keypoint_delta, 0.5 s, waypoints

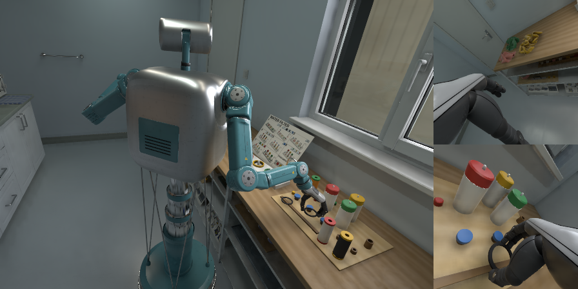R 484 671 784, 1 100 0, 92 -1 -39, 53, tips 15 12 124, 24 79 125, 7 80 126. L -449 460 1407, 0 100 0, -38 0 -92, 96, tips 15 12 123, 21 -106 124, 4 -106 125. Base. Camera 741, 4 43 90, 100 -8 0

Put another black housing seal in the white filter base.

R484384652508500476490500525t500508499i500496500m500497499 L500500500 B500500500
